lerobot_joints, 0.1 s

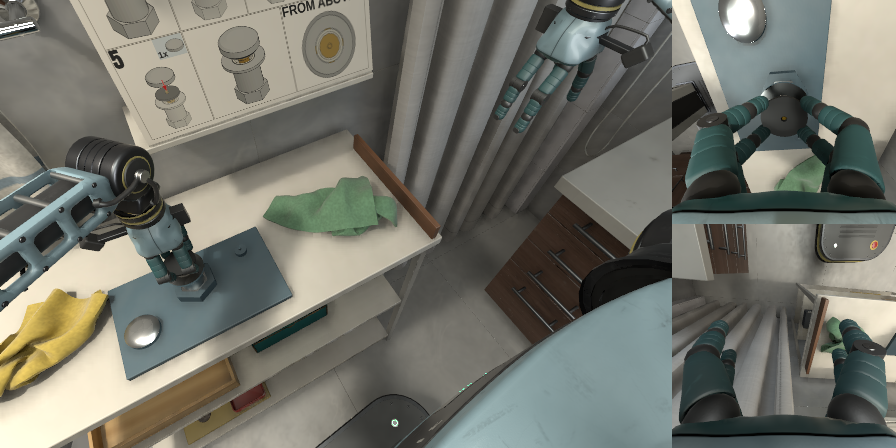R joints -40 84 66 112 -84 116 109, 348 -451 286, 0 0 -100, 0 100 0, 112, tips 19 -66 131, 19 66 131, -19 66 131, -19 -66 131. L joints 92 29 -103 81 -87 78 42, 534 129 105, 0 1 -100, 98 -17 0, 31, tips 19 24 130, 19 -23 131, -19 -23 130, -19 23 130. Torso joints 655. Base. Camera 144 81 630, 47 -33 -82, -58 -82 0
{"right_j1.pos": -39.7, "right_j2.pos": 84.2, "right_j3.pos": 65.7, "right_j4.pos": 112.2, "right_j5.pos": -84.1, "right_j6.pos": 115.6, "right_j7.pos": 108.8, "right_grip.pos": 100, "right_thumb_x.pos": 18.6, "right_thumb_y.pos": -65.8, "right_thumb_z.pos": 131.2, "right_index_x.pos": 18.6, "right_index_y.pos": 65.7, "right_index_z.pos": 131.2, "right_middle_x.pos": -18.6, "right_middle_y.pos": 65.7, "right_middle_z.pos": 131.2, "right_ring_x.pos": -18.6, "right_ring_y.pos": -65.7, "right_ring_z.pos": 131.2, "left_j1.pos": 92.2, "left_j2.pos": 29.0, "left_j3.pos": -103.1, "left_j4.pos": 81.1, "left_j5.pos": -86.6, "left_j6.pos": 78.4, "left_j7.pos": 41.6, "left_grip.pos": 28, "left_thumb_x.pos": 19.0, "left_thumb_y.pos": 24.0, "left_thumb_z.pos": 130.5, "left_index_x.pos": 18.6, "left_index_y.pos": -23.4, "left_index_z.pos": 130.6, "left_middle_x.pos": -18.6, "left_middle_y.pos": -23.3, "left_middle_z.pos": 130.4, "left_ring_x.pos": -18.6, "left_ring_y.pos": 23.2, "left_ring_z.pos": 130.5, "t1.pos": 654.6, "forward.pos": 0.0, "left.pos": 0.0, "turn_left.pos": 0.0}

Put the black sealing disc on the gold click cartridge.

{"right_j1.pos": -39.7, "right_j2.pos": 84.2, "right_j3.pos": 65.7, "right_j4.pos": 112.2, "right_j5.pos": -84.1, "right_j6.pos": 115.6, "right_j7.pos": 108.8, "right_grip.pos": 100, "right_thumb_x.pos": 18.6, "right_thumb_y.pos": -65.8, "right_thumb_z.pos": 131.2, "right_index_x.pos": 18.6, "right_index_y.pos": 65.7, "right_index_z.pos": 131.2, "right_middle_x.pos": -18.6, "right_middle_y.pos": 65.7, "right_middle_z.pos": 131.2, "right_ring_x.pos": -18.6, "right_ring_y.pos": -65.7, "right_ring_z.pos": 131.2, "left_j1.pos": 91.6, "left_j2.pos": 29.0, "left_j3.pos": -103.4, "left_j4.pos": 81.1, "left_j5.pos": -87.1, "left_j6.pos": 77.6, "left_j7.pos": 41.7, "left_grip.pos": 15, "left_thumb_x.pos": 18.1, "left_thumb_y.pos": 20.5, "left_thumb_z.pos": 129.9, "left_index_x.pos": 18.6, "left_index_y.pos": -15.9, "left_index_z.pos": 129.0, "left_middle_x.pos": -18.6, "left_middle_y.pos": -15.9, "left_middle_z.pos": 128.5, "left_ring_x.pos": -18.6, "left_ring_y.pos": 15.0, "left_ring_z.pos": 128.4, "t1.pos": 654.6, "forward.pos": 0.1, "left.pos": -0.1, "turn_left.pos": 0.0}
